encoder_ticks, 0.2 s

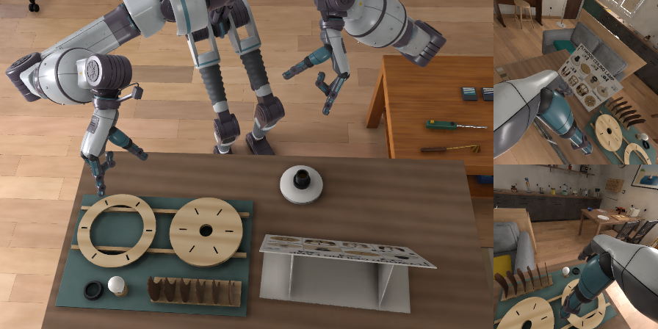R joints 35 77 26 130 54 -104 95, 582 -532 347, 39 13 -91, 41 -91 5, 83, tips 21 -14 152, 22 125 154, 8 54 93. L joints 96 33 -37 138 62 -106 130, 577 -4 377, 13 -77 -63, -84 -43 35, 83, tips 21 14 152, 22 -125 154, 8 -54 93. Torso joints 390. Base. Camera 1276 -447 1394, -48 17 -86, 40 91 -4
2445,2926,2339,3530,2658,868,3131,83,21,-14,152,22,125,154,8,54,93,3143,2427,1625,3619,2752,839,3529,83,21,14,152,22,-125,154,8,-54,93,390,0,0,2048

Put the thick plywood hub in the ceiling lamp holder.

2502,2928,2271,3510,2696,897,3068,83,21,-14,152,22,130,153,8,54,93,3140,2429,1625,3619,2751,840,3528,83,21,13,152,22,-130,153,8,-54,93,391,0,0,2048
